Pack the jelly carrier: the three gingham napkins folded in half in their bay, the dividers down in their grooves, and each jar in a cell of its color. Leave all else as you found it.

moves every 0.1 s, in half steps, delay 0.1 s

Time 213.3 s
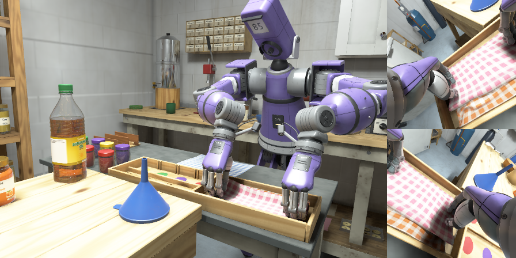C511 R517579429510598516449519416017t515531624i521562625m504562625r488563622e509524516 L557579402511598515557481580017t515469624i521438625m504437625r487437622e631514448

R495502491 L495502491i500496501
R492502487 L493502489
R492504485m499502500 L493504489
R490504487 L493504489m500499501
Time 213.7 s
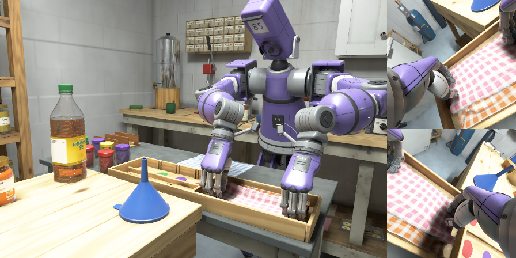C511 R515579427510598516449519416017t515531624i521563625m504563625r488563622e511523514 L556579400511598516557481580017t515469624i521436625m504437625r487437622e629514448

R493502489 L495504491i500498501
R493502491m500501500 L495504491
R495502494
hold
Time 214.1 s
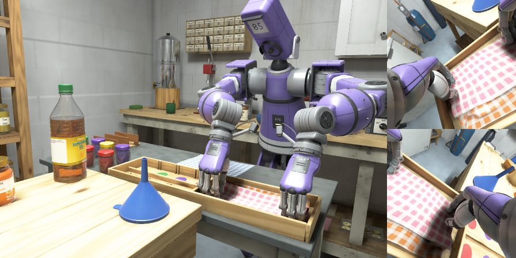C511 R514580425510598516449519416017t515531624i521563625m504564625r488563622e513523513 L555579399511598516557481580016t515469624i521437625m504438625r487437622e627515449

R500502498m500500501
hold
Rm500499500
Ri499501501 L500502498
R500496500 L500496498i500497501
R500490500 L500490498e500486498
R500478500498500500500i500501500 L500478500m500499500
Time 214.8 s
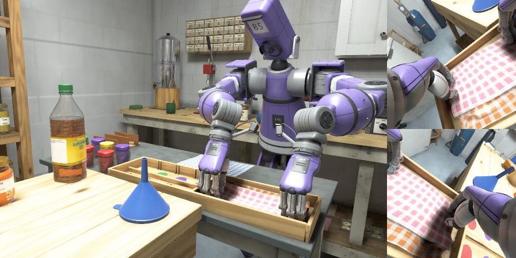C511 R514579425510598516449519416017t515531624i520564626m504562625r488563622e513522513 L555579399511598516557481580018t515469624i521436626m504437626r487437622e627514448

R502468502496500502500i501499499 L502468502498500502500i500502500m500501499
R505460507494500503500 L507460507494500505500
R508458513493500505500e466484518 L509458511493500505500i500503499
R510458519491500507500e461484525 L512456515489500507500
